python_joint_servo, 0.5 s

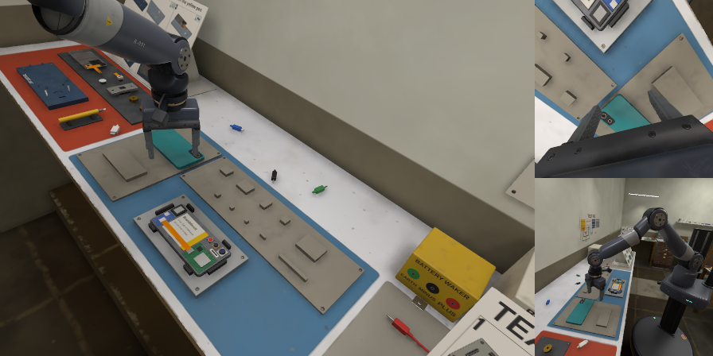R joints 34 61 60 -1 60 -39, 538 -323 58, -1 0 -100, -10 100 0, 85. Torso joints 544. Base. Camera -75 -350 522, 72 -24 -65, -20 -97 14
arm.servo_j([0.592, 1.059, 1.043, -0.009, 1.044, -0.684])
arm.gripper.move(0.085)
torso.move(0.544)
base.move(0.000, 0.000, 0.000)

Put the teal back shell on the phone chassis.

arm.servo_j([0.520, 1.267, 0.640, -0.007, 1.239, -1.044])
